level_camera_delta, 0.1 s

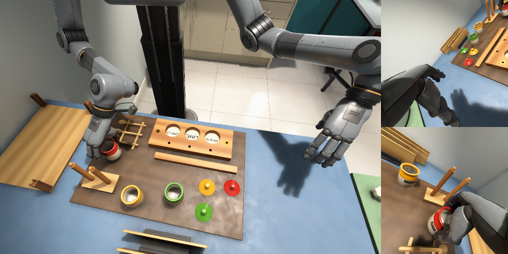R -281 560 283, 0 100 0, -53 0 -85, 51, tips 17 13 124, 27 81 125, 6 79 125, -13 41 58. L 355 442 247, 1 100 0, 53 0 85, 96, tips 17 13 122, 29 -106 123, 6 -107 125, -18 -107 121. Base. Camera 631, 0 83 55, 100 0 0

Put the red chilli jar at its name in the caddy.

R534478515500486500485t501510499i499494499m500495498r500500500 L500500500 B500500500
